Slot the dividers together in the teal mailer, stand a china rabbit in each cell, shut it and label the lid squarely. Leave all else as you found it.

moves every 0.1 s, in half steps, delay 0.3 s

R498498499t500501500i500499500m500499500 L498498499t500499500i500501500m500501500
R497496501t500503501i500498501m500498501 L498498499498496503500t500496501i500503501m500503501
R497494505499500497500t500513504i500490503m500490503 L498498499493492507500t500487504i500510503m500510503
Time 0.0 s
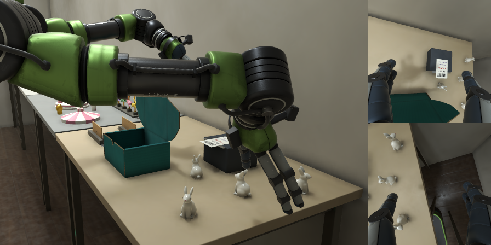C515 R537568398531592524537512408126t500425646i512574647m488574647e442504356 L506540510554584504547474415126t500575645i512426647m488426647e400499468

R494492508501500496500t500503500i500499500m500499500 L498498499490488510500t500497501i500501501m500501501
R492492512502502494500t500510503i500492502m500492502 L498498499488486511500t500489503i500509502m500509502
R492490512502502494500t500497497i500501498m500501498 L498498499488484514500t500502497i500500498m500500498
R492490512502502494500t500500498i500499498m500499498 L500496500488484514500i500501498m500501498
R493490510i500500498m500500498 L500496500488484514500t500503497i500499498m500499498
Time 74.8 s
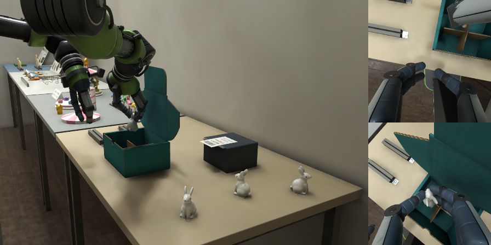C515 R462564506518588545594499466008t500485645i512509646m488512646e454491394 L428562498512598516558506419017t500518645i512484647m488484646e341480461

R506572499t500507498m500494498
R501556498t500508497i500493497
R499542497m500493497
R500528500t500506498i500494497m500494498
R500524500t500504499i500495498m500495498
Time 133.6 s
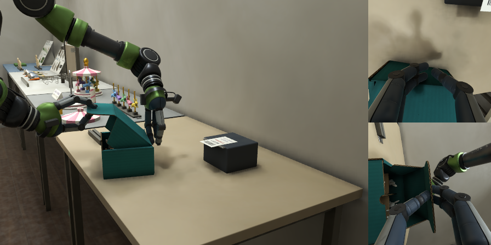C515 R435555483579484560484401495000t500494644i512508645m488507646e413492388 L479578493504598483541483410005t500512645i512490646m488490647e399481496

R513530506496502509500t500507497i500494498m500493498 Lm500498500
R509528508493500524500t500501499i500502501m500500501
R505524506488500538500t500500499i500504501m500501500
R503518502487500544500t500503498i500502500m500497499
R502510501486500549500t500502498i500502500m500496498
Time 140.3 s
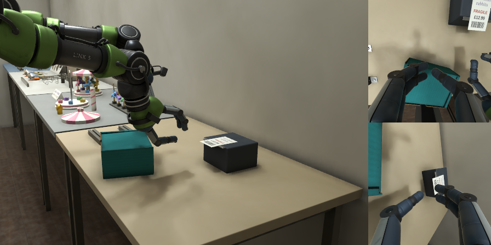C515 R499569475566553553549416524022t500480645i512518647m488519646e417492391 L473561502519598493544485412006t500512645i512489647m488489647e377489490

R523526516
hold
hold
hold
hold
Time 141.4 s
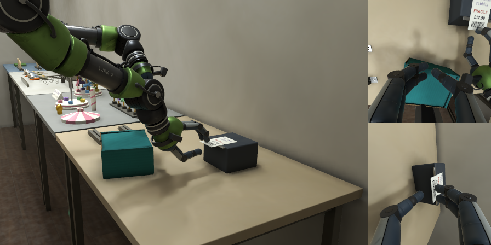C515 R511577480574542553537409521022t500480645i512518647m488519646e428489403 L473561502518598493544485412006t500512645i512489647m488489647e377489490

Rt500504500i500495500
Rt500504500i500495500m500495500
Rt500504500i500494500m500495500
Rt500504500i500494500m500495500
Rt500504500i500495500m500495500
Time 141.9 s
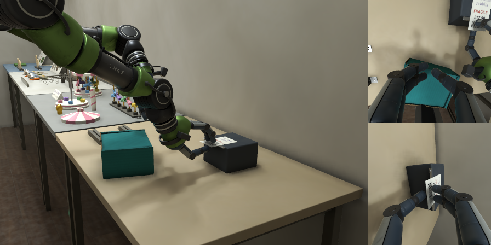C515 R515577483573542553536409522009t500486645i512511647m488513646e431488406 L473561502518598493544485412006t500512645i512489647m488489647e377489490

Rt500504500i500499499m500495500
Rt500505500i500499499m500499500
Rt500501499i500497498m500498499
Rt500504498i500493498m500495498
Rt500506497i500491497m500492497
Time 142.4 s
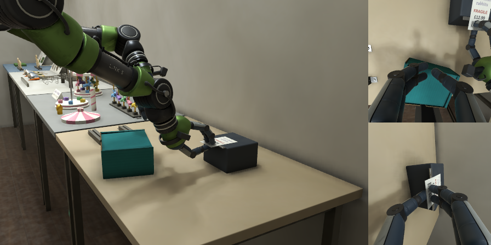C515 R515577483574542553536409522001t500489646i512507647m488508647e431488406 L473561502519598493544485412006t500512645i512489647m488489647e377489490

Rt500508496i500491497m500492497
R498494499i500492497
R495482497
R490470493
R486460493
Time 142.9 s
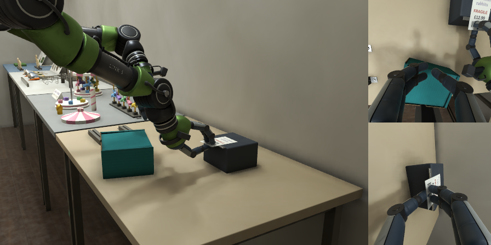C515 R515577483574542553536409522000t500490645i512506647m488507647e431488406 L473561502519598493544485412006t500512645i512489647m488489647e377489490

R482448490t500506498
R482434490
R481424489 L500498493499502502500t500506500i500494500m500494500
R479420488 L509500484495504504500
R472428481500502500500 L514500473491506506500t500508500i500493500m500492500
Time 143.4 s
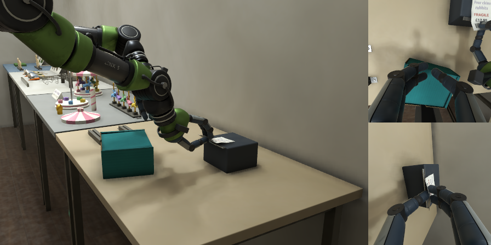C515 R513570482573542553536410522000t500492644i512504647m488506646e425490400 L473561502518598493544485412006t500512645i512489647m488489647e377489490

R453444465497504505500 L515502467489508509500i500494500
R430462450495508507500 L513502467489508509500t500506500i500494500m500494500
R408478436493508507500 L509504470489508509500i500495500
R392488435494510505500 L504504476490506508500
R382492438495508507500 L500502486m500498500
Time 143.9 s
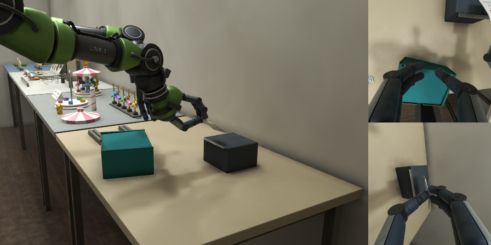C515 R507556478573544552538410523000t500492644i512504647m488506646e416492390 L475562498514598487542482411022t500520645i512481647m488481647e382488491

R377494449497510505500
R371496462497510505500
R369496482498510503500 L498498499
R368496504501510503500
R378498533501512503500
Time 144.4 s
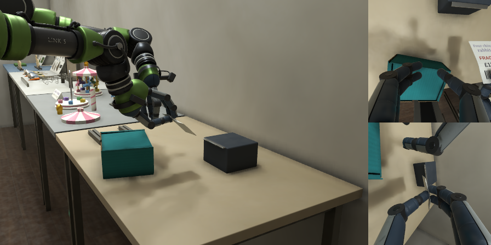C515 R484554465574550545544413523000t500492644i512504647m488506646e404490372 L476562494510598482540480411030t500524645i512477647m488477647e386487492

R391502563502514501500
R412506590501514498500
R435508606502516497500
R457510601505516496500
R477510583506516495500
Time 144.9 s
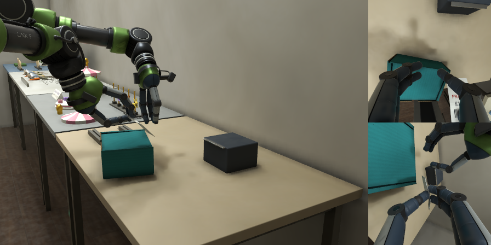C515 R459553470577551538547414519000t500492644i512504647m488506646e411490371 L476562494510598482540480411030t500524645i512477647m488477647e386487492

R487510554506512495500
R493506527t500505498m500493497
hold
R499498502
R500498500500500500500
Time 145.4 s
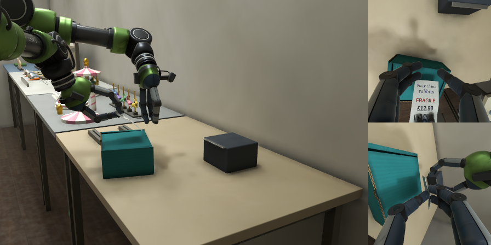C515 R452556487583547530545412512000t500492644i512504647m488506646e413492389 L476562494510598482540479411030t500524645i512477647m488477647e386487492

hold
R498502499
R498514499503504502500
R498528499509506504500
R500534500
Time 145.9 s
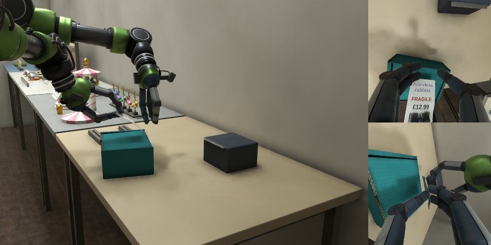C515 R452556488583546530545412511000t500492644i512504647m488505646e413492390 L476562494510598482540479411030t500524645i512477647m488477647e386487492

R498536499508502503500
R497530498503500502500
R492528497502500504500
R491526496499500504500
R488526496498500506500 L497500498
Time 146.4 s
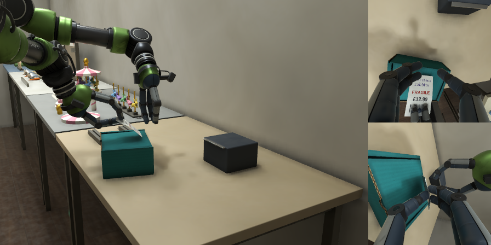C515 R452562488583547530547412506000t500492644i512504647m488505646e413492391 L476562494510598482540479411030t500524645i512477647m488477647e386487492

R486526495497500508500 L488508489
R486524495499500509500 L478516480
R488524496498500511500 L467522470
R489522498498500511500 L462524467
R492516497499500509500 L461526468500498500500
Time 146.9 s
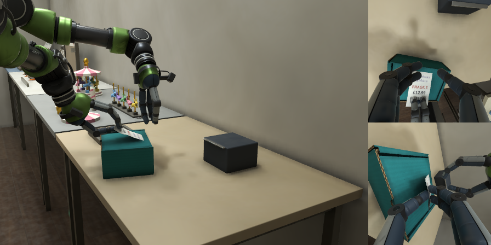C515 R450567487581550530551414506000t500492644i512504647m488505646e413492392 L475563494510598482540479411030t500524645i512477647m488477647e384487492

L465526473
R497502498 L474524482
L479524488
L483524493
Rt500504499i500496498m500495497 L485522494
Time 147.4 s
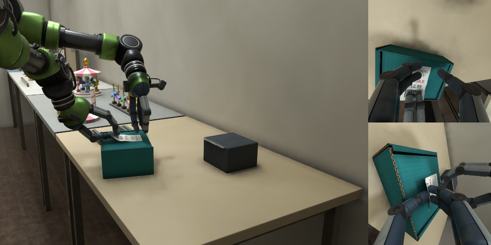C515 R449571487578555529556417507000t500492644i512504647m488505646e413492393 L468568488510598482541479411030t500524645i512477647m488477647e378489488

R501496498t500501499i500499499m500498499 L491514496
R503494499t500499500i500501500m500501500
R506492499t500498500i500502500m500502500
R506492499t500499500i500501500m500501500 L493510495
R503492499t500498500i500502500m500502500 Li500498501m500497502
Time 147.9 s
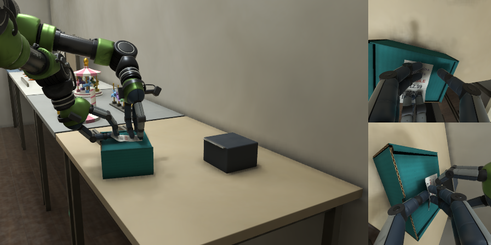C515 R449571487578555529556417507000t500492644i512505647m488506646e413491393 L466572487510598482541480411028t500524645i512478646m488479646e377489488

Rt500493500i500509500m500508500
Rt500490501i500510500m500509500 Li500497502m500496502
Rt500489501
Rt500491501 Li500496502m500495502
hold
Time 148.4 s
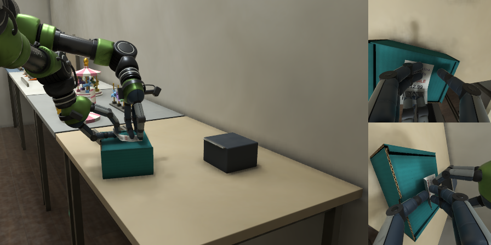C515 R449570487578555529556417507006t500487644i512510647m488510646e413492393 L466572487510598483541480411028t500524645i512479646m488479646e377489488

Li500496502m500495502
R500500500 Lm500494502
Rt500499500 Li500495502
Rt500500501
Lm500493502
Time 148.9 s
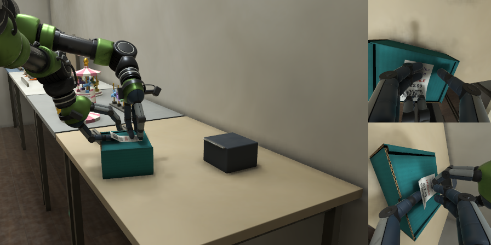C515 R449570487578555529556417507021t500478645i512516647m488516646e413492393 L466572487510598483541480411028t500524645i512478646m488479646e377489488

Rt500501501 L493510495i500495502
hold
Rt500501500 L493512495i500494502
R497498498t500502500i500501500m500501500 Lm500493503
R491498496t500502500 Lm500492503
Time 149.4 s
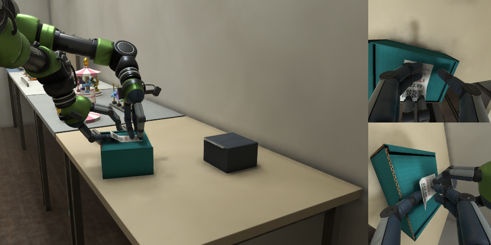C515 R449570487578555529556417507020t500479646i512516647m488516646e413492393 L466572487510598483541480411029t500524645i512478646m488478646e377489488

R483498493i500502500m500502500
R477496494
R472496491t500501499i500502500m500503500 L493514495498500499500
R470494491t500501498m500502500 Li500494503
R468492490t500499498i500503500m500503500 Lm500491503
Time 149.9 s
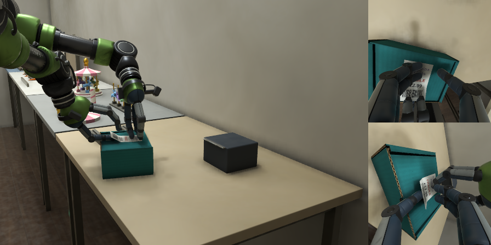C515 R448570487578555529555417507021t500479647i512518647m488517646e413492392 L466572487510598483541480411029t500524645i512478646m488478646e376490488

R465488488499500502500
R467486487t500501498 Li500493503
L500514500
Li500492502m500490503
hold
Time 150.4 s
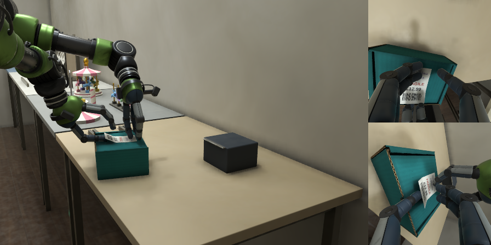C515 R443569485579555529555417507027t500476646i512521647m488521646e413492390 L465572486510598483541480411028t500524645i512478647m488478646e376490488

Rt500499501 Li500491502
hold
Lm500489503
hold
Li500490502
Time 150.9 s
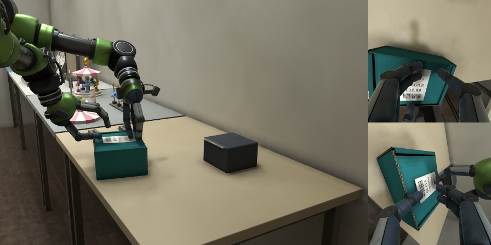C515 R441568484578555529556417507026t500478645i512521647m488521646e413492389 L465572486510598483541480411028t500524645i512478646m488478646e376490488

R502500501
Lm500489503
hold
Lm500489503
Lm500488503
hold
R499502497 Li500490502
R501502481 L499512502i500490503
R502504462 L499510502
R503504443 Lm500488504
R502506438 Li500489503
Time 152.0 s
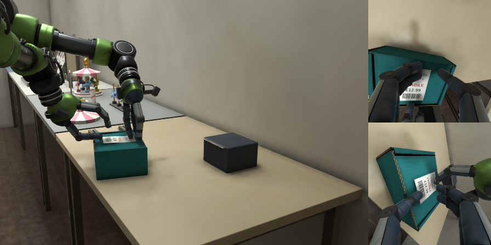C515 R442568484578555529556417507026t500477646i512521647m488521646e413492389 L465572486510598482541480411029t500524645i512478646m488477646e376490488

R501510450 L499510502
R501514467 L495510504i500490502
R501514484 L482510512
L467512516
L465512505
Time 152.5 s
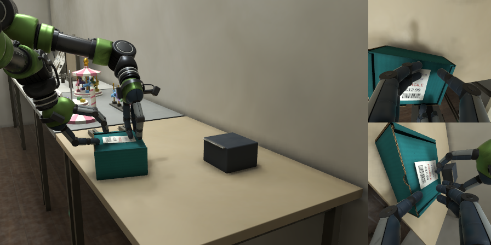C515 R442569473578555529556417507026t500477646i512521647m488521646e414491379 L465571486510598482541480411030t500524645i512476647m488477647e376490488

R499504497 L473512486m500488502
Rt500495501 L486512464i500493501
L492512448
Rt500494502 L481514446i500499500
Rt500493502 L469516450i500504500m500498501
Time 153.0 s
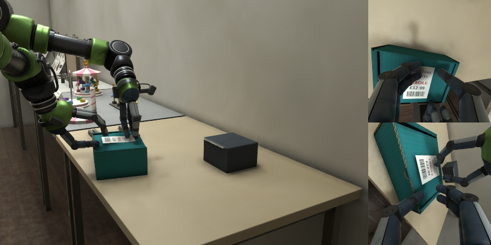C515 R442570473578555529556417507022t500481645i512521647m488521646e414491378 L463571487511598483540480411033t500524645i512473648m488475647e372490487

L452518460i500507499m500502501
Rt500492502 L443518470i500506500m500503501
L439516482i500506499m500503501
Rt500492502 L442516496i500504500m500500502
Rt500491502 L454512517i500502500m500498502
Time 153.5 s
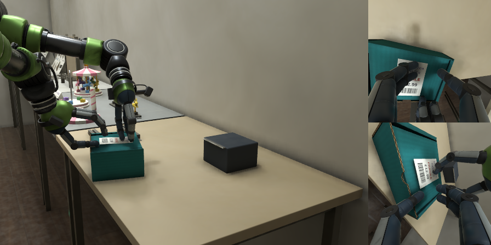C515 R442570472578556529556418507023t500481645i512521647m488521646e414491378 L459571479510598484540481410035t500524645i512472647m488472647e366491484

L465510537m500497502
Rt500491502 L474508548m500494502
Rt500491502 L482506551i500496501
Rt500490502 L487506537i500495502m500490503
L492506522i500494502m500489503
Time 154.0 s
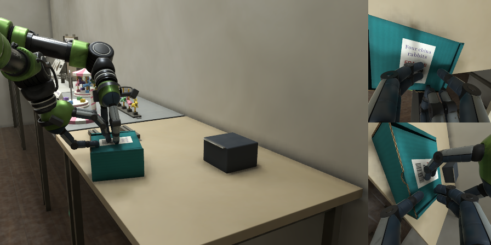C515 R442570472578555529556417507024t500480645i512521647m488521646e414491378 L450572481511598482540479411025t500524645i512481646m488482646e360492483

Li500493502m500488503
Rt500490502 Li500492502m500487503
Li500491502m500486503
Rt500489502 Li500490502
R494502498499500497500 L501498503m500486502
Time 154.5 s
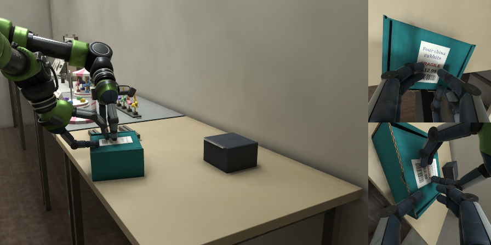C515 R442570472578555529556417507025t500479645i512521647m488521646e414491378 L448572486511598482540479411026t500524645i512480646m488481646e360492483

R480494501501500491500 L502484504i500490502m500486502
R459492503504500483500 L513476506m500487502
R436496512507500473500 L529474510i500496501
R434514518508500471500 L543478515i500504499m500502500
R451536525506500477500t500494501 L546484515i500506499m500508499
R477546526t500494501 L537488513i500507499m500510498
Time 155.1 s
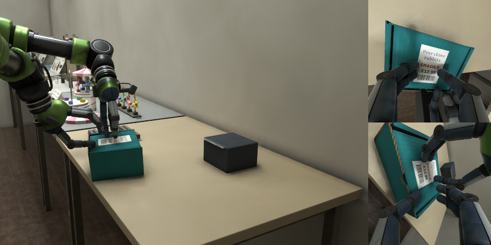C515 R437569473582549530550413506029t500475646i512521647m488521646e415492380 L450569487510598482541479411038t500524645i512471648m488467648e361492483

R506542523 L522494508
R524530519t500482504
R539520514t500476506 Li500501500
R541516514t500469508 Li500499500m500501500
R543514512t500465509 Li500499500
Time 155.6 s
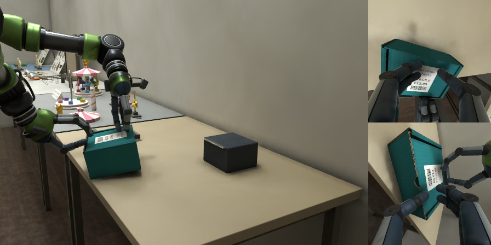C515 R432573477587539531540409503010t500493640i512521647m488521646e412492390 L457567489510598482541479411030t500524645i512478647m488476647e367491486

R545514509t500461509
R546516507t500458509
R541516504t500455508
Rt500453508
hold
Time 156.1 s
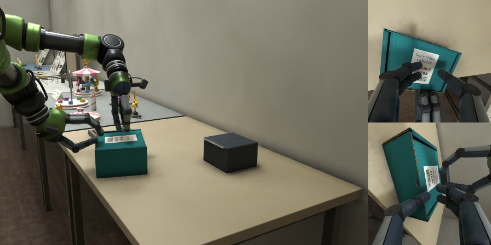C515 R439573481586540531541409503011t500492640i512521647m488521646e413492391 L456567489511598482541479411030t500524645i512477647m488477646e367491486

hold
R515524493t500455506
hold
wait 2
L506502502
L508504503
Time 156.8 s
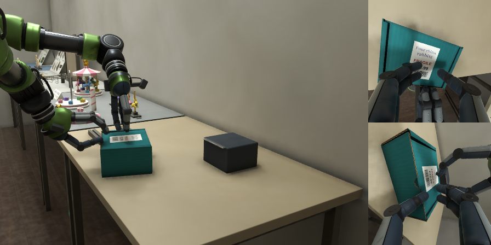C515 R441572481586540532541409503014t500490641i512521647m488521646e413492391 L456567489511598482540479411030t500524645i512477647m488477646e367491486

L509504504
hold
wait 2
R515522493
R511512495
R504500498
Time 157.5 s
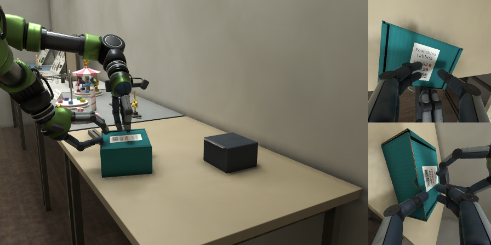C515 R441572481586540532541409503014t500490641i512521647m488521646e413492391 L457567490511598482540479411030t500524645i512477647m488477646e368491486

R498486499
R492476497t500457504i500502500m500502500 L500502500
R483466486 L489506502
R476460471t500464500i500504500m500504500 L475510505
R470460455t500472499 L468514505
R470462441t500480497i500505500m500505500 L468516505
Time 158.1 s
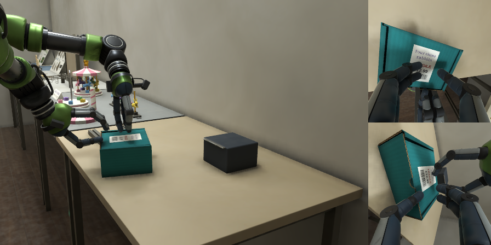C515 R441568481586540531541409503031t500473646i512522647m488522646e413492388 L458568490510598482541479411030t500524645i512477647m488477646e368491486

R467460436t500501499m500504500 L477522501
R467460436t500497499i500504500m500504500 L488524499
R470464441t500502500i500500499m500500499 L496522499
R475470451t500505500i500502500m500502500 L498512499
R484480470t500511500i500502500m500502500 L499500494
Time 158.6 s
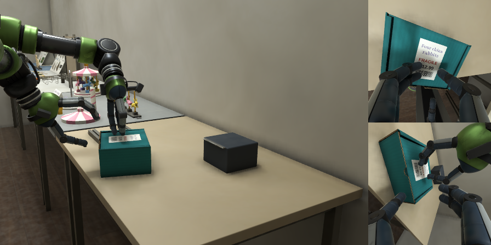C515 R435560472586540531541409504064t500446646i512527647m488527647e417491376 L452571491510598482541479411030t500524645i512477647m488477646e365491485

R491490484500500500500t500511500 L501492488
Rt500511500 L504490476i500498501
Rt500512500 L507492466
Rt500512500 L504504469
Rt500501500i500499500m500499500 L501512481i500500499
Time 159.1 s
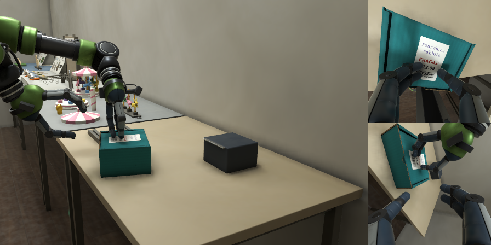C515 R431555464586540531541409503057t500455646i512529647m488529646e420490371 L452572490510598482541479411029t500524645i512477646m488477646e364491485

Rt500503499i500496499m500496499 L498514492i500501500
Ri500499500m500499500
Rt500507499i500498500m500498500 L499500494i500500501
Rt500503500i500502500m500502500 L501492488i500499501
Ri500501500m500500501 L504490476
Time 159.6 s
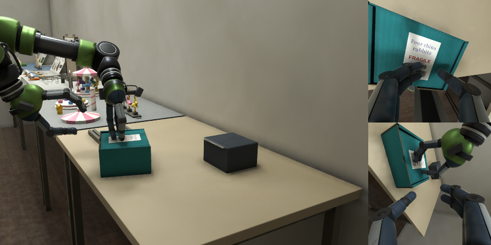C515 R431555464586540531541409504046t500464645i512528646m488528646e420490371 L453572486510598482541479411029t500524645i512477646m488477646e364491484

Ri500502500m500502500 L507492466
L504504469
Rt500501500 L501514481
Rm500501500 L498514492
L498510499
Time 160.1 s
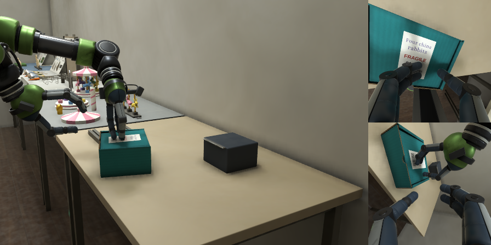C515 R431555464586540531541409504043t500468645i512529646m488529646e420490371 L454571482510598482541479411030t500524645i512477647m488477646e364491484

hold
hold
hold
hold
hold
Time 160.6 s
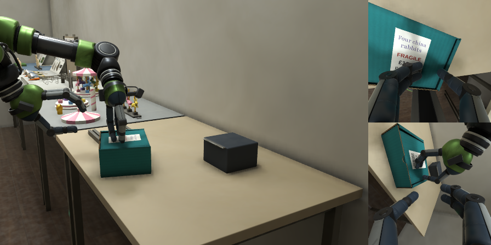C515 R431555464586540531541409504043t500469645i512529646m488530646e420490371 L454572481510598483541480411029t500524645i512478646m488478646e364491484

Li500498501m500498501
R499500497
Li500497502
Lm500498502
hold
Li500497502
Li500496502m500497501
L499506497
L498490499
L497470505t500503500i500494502m500495501
L496450527i500494501
L492440550t500504500i500497499
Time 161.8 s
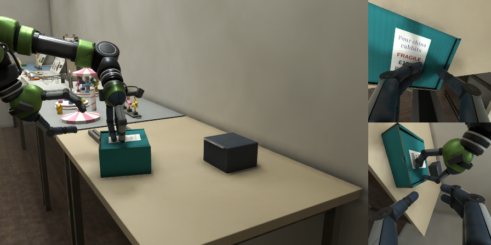C515 R431555464586540531541409504043t500469645i512529646m488530646e420490371 L454572481510598483541480411030t500524645i512477647m488477647e364491484

L490438571t500503500m500498499
L488440584t500503500i500499499m500498499
L488444589t500503500i500498499m500497499
L489448587t500504500i500497500m500497500
L490456571
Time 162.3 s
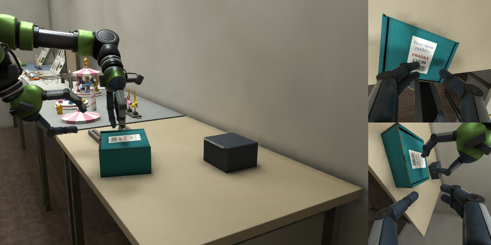C515 R431555464586540531541409504043t500469645i512529646m488530646e420490370 L453561491511598482541479411039t500528646i512472647m488472647e362492484

L493466553
L496478531i500499500m500499500
hold
hold
hold
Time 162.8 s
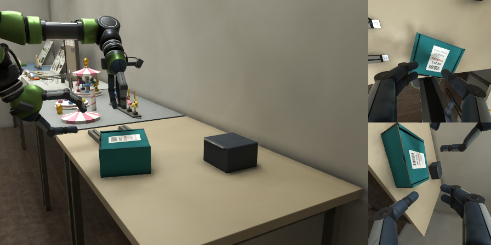C515 R431555464586540531541409504043t500469645i512529646m488530646e420490371 L452552505511598482540479411045t500532646i512469647m488470647e365491487

hold
hold
L497500498
L495498497
L493498495
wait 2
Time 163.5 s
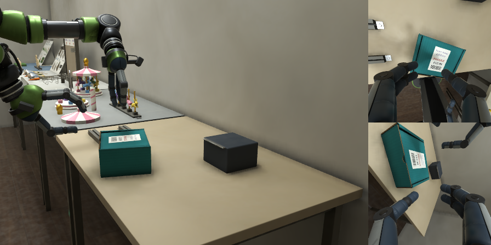C515 R431555464586540531541409504043t500469645i512529646m488530646e420490371 L451552505510598482541479411046t500532646i512469647m488469647e365491487

hold
L498498499
hold
hold
hold
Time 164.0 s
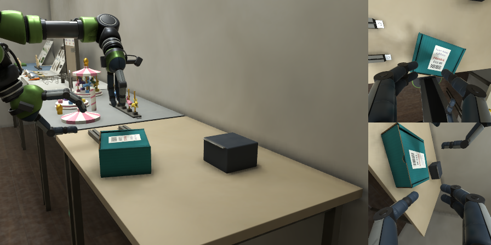C515 R431555464586540531541409504043t500469645i512529646m488530646e420490371 L451552505510598482541479411046t500532646i512469647m488469647e365491487

hold
hold
hold
hold
hold
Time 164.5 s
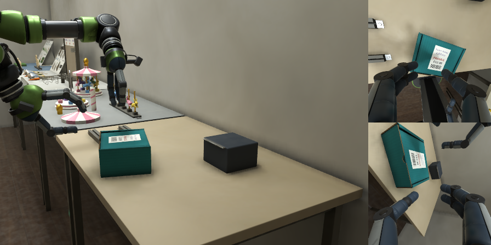C515 R431555464586540531541409504043t500469645i512529646m488530646e420490371 L451552505510598482541479411046t500532646i512469647m488469647e365491487

done
